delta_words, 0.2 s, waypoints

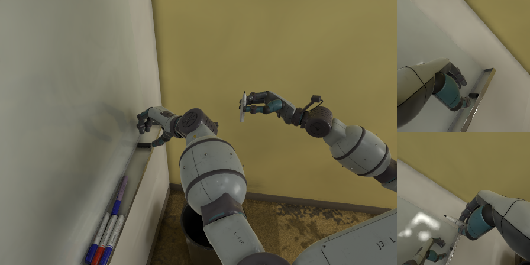R 165 591 846, -98 0 -22, -22 0 98, 11, tips 22 42 153, 31 72 155, 6 74 155. L -161 643 748, -49 86 17, 57 46 -68, 37, tips 21 -29 154, 30 -86 155, 6 -87 155. Camera 1427, 0 64 76, 100 0 0

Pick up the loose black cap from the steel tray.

R right 0 tipaway 0 close 11t502525491i499483493m500492496 L left 7 up 7 away 11 tipnear 8 cw 15 tipright 6 close 1t500500499i500500500m499500500
